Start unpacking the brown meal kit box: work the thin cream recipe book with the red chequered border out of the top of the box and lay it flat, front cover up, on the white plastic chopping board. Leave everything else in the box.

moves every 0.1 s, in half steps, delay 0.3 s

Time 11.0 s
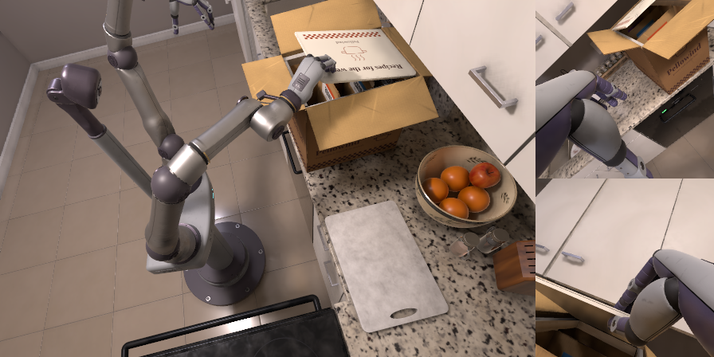C557 R522641431560540569539410518003t519525636i522543633m505545634r488553633 L416642499501600500401501489106t517512636i528385637m505384638r482384634

R502488499509504492500t502524494i499485491m500494496
Rt502527492i499483489m500493495
R500498500t502526492i499482489
Rm500492494
hold
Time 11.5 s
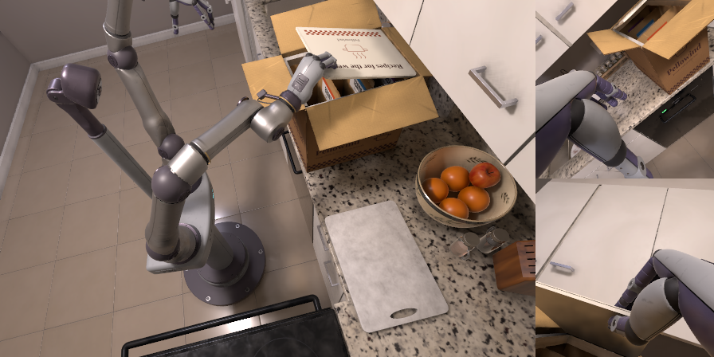C557 R523637430564530571534406509002t519526636i522544634m506545634r488553633 L416642499501600500401501489106t517512636i528385637m505384638r482384634

hold
hold
hold
hold
hold
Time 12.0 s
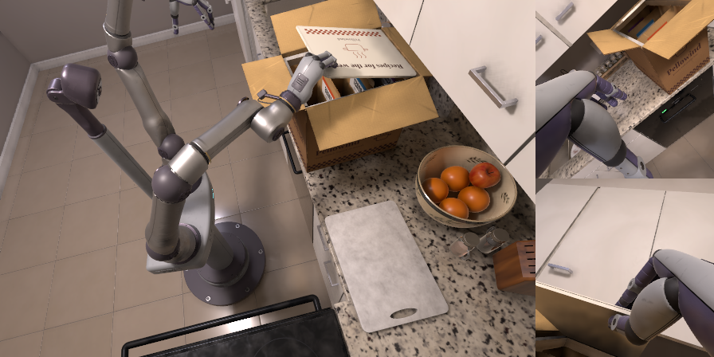C557 R523637430565529571533406509001t519527636i522544634m505545634r488553633 L416642499501600500401501489106t517512636i528385637m505384638r482384634

Rt503525493i499481488m500491493
hold
hold
hold
hold
